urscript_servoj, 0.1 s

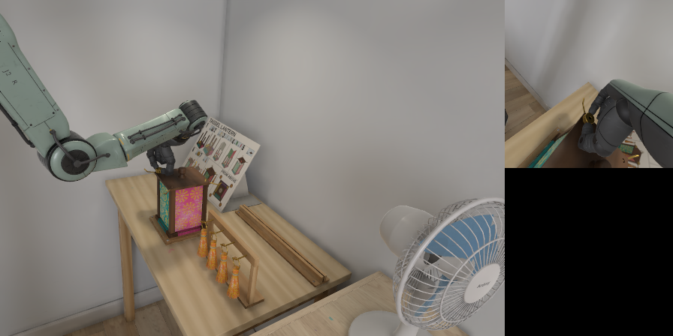R joints -24 18 88 41 -104 -82, 460 314 193, -1 4 -100, -45 89 4, 10, tips 22 36 129, 23 77 131, 8 53 89, -14 48 80. Torso joints 819. Base. Camera 340 -715 660, 37 84 -39, 93 -36 10
servoj([-0.4196, 0.3110, 1.5434, 0.7147, -1.8136, -1.4308])
rq_move(233)
set_thumb([0.022, 0.036, 0.129])
set_index([0.023, 0.077, 0.131])
set_middle([0.008, 0.053, 0.089])
set_ring([-0.014, 0.048, 0.080])
set_torso([0.819])
set_base([0.000, 0.000, 0.0000])

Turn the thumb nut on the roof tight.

servoj([-0.4218, 0.3212, 1.5293, 0.7147, -1.8368, -1.4499])
rq_move(245)
set_thumb([0.022, 0.038, 0.128])
set_index([0.024, 0.075, 0.131])
set_base([0.000, 0.000, -0.0001])
